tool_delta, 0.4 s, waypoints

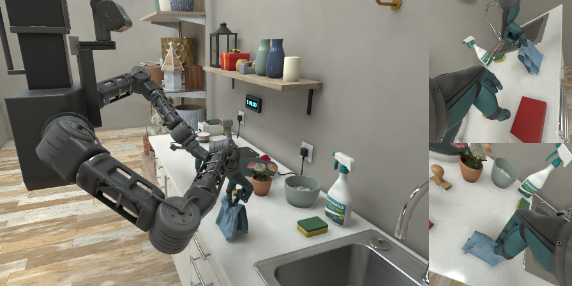R 74 551 923, -23 97 -9, 93 25 28, 1, tips 14 28 124, 18 43 123, 6 45 63, -10 43 55. L -26 547 1126, 13 99 -5, -90 14 40, 52, tips 15 -13 124, 21 -81 125, 4 -81 126, -13 -81 121. Base. Camera 1571, 0 33 94, 100 0 0

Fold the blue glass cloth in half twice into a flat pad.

R499503487491500499499t503517495i502488494m500500501r500499501 L500500500500500500499t500500500i500499500m500500500r500501500 B500500500
